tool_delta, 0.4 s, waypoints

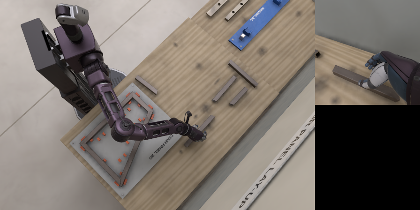R 228 1428 227, 37 86 36, 72 -2 -69, 41, tips 12 13 105, 17 66 106, 3 66 105, -10 67 102, -23 68 92. Base. Camera 2347, 0 97 25, 100 0 0

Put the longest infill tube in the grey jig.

R489497520500499499501t500500500i500500500m500500500r500500500l500500500 B501500500
